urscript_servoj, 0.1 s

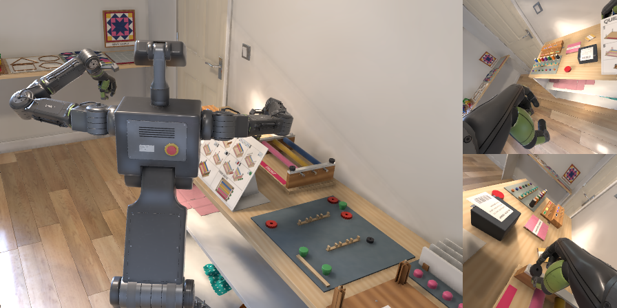R joints 72 51 -75 56 99 -52 -33, 622 -393 928, 0 0 -100, 88 48 0, 13, tips 12 25 125, 16 64 125, 6 44 72, -10 41 64, -21 40 58. L joints 83 73 -49 126 87 -89 37, 400 267 1168, 0 -1 -100, -96 27 0, 16, tips 17 -26 107, 17 -69 108, 6 -44 74, -10 -40 66, -22 -39 60. Torso joints 460. Base. Camera -1486 -201 1857, 90 -3 -44, -1 -100 6
servoj([1.2538, 0.8976, -1.3064, 0.9788, 1.7358, -0.9041, -0.5681]) # right
rq_move(220) # right
set_thumb([0.012, 0.025, 0.125]) # right
set_index([0.016, 0.064, 0.125]) # right
set_middle([0.006, 0.044, 0.072]) # right
set_ring([-0.010, 0.041, 0.064]) # right
set_little([-0.021, 0.040, 0.058]) # right
servoj([1.4495, 1.2684, -0.8553, 2.2026, 1.5103, -1.5541, 0.6378]) # left
rq_move(214) # left
set_thumb([0.017, -0.026, 0.107]) # left
set_index([0.017, -0.069, 0.108]) # left
set_middle([0.006, -0.044, 0.074]) # left
set_ring([-0.010, -0.040, 0.066]) # left
set_little([-0.022, -0.039, 0.060]) # left
set_torso([0.460])
set_base([0.000, 0.000, 0.0000])

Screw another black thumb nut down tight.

servoj([1.2544, 0.8976, -1.3072, 0.9798, 1.7342, -0.9034, -0.5650]) # right
rq_move(202) # right
set_thumb([0.011, 0.021, 0.125]) # right
set_index([0.017, 0.069, 0.125]) # right
rq_move(213) # left
set_little([-0.021, -0.039, 0.059]) # left
set_base([0.000, 0.000, 0.0001])
